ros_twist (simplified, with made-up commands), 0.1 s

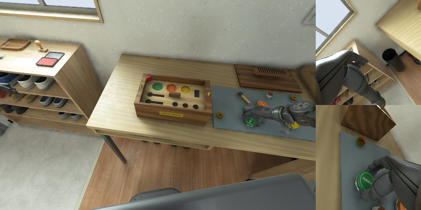R 383 -501 899, 0 0 -100, 84 54 0, 41, tips 13 14 104, 20 67 105, 5 68 105, -8 34 51, -18 34 47. L 500 479 1091, 0 0 -100, -97 26 0, 81, tips 13 10 103, 18 -89 104, 3 -90 105, -11 -90 102, -24 -88 86. Base. Head -9 54. Camera 124 -11 1495, 58 -9 -81, -15 -99 0

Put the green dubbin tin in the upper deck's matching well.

right_twist: {linear: {x: -0.001, y: 0.000, z: 0.012}, angular: {x: 0.00, y: 0.00, z: 0.00}}
right_gripper: {position: 0.026}
right_thumb: {thumb_x: 0.000, thumb_y: 0.000, thumb_z: 0.000}
right_index: {index_x: 0.000, index_y: 0.000, index_z: 0.000}
right_middle: {middle_x: 0.000, middle_y: 0.000, middle_z: 0.000}
right_ring: {ring_x: 0.000, ring_y: 0.000, ring_z: 0.000}
right_little: {little_x: 0.000, little_y: 0.000, little_z: 0.000}
left_twist: {linear: {x: 0.000, y: 0.000, z: 0.000}, angular: {x: 0.00, y: 0.00, z: 0.00}}
left_gripper: {position: 0.081}
left_thumb: {thumb_x: 0.000, thumb_y: 0.000, thumb_z: 0.000}
left_index: {index_x: 0.000, index_y: 0.000, index_z: 0.000}
left_middle: {middle_x: 0.000, middle_y: 0.000, middle_z: 0.000}
left_ring: {ring_x: 0.000, ring_y: 0.000, ring_z: 0.000}
left_little: {little_x: 0.000, little_y: 0.000, little_z: 0.000}
cmd_vel: {linear: {x: 0.000, y: 0.000}, angular: {z: 0.00}}
head: {pan: 0.00, tilt: 0.00}
